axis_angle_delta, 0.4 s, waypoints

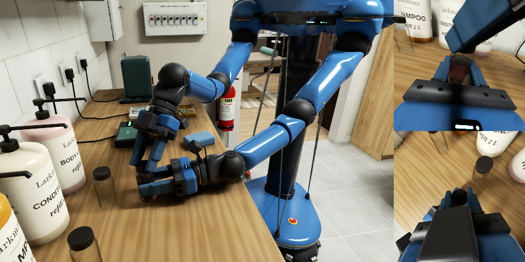R 858 -79 103, 63 7 -77, 11 -99 0, 37. L 861 -82 46, 75 -66 -7, -66 -75 0, 43. Camera 1172 309 423, -72 -53 -44, -59 81 -1

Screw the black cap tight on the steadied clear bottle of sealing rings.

right position: 0.1 -0.1 -0.1; rotation: -0.02 0.01 -1.00 7.0; gripper: 0.0
left position: 0.1 -0.1 0.0; rotation: 0.18 -0.01 0.98 1.1; gripper: 3.3
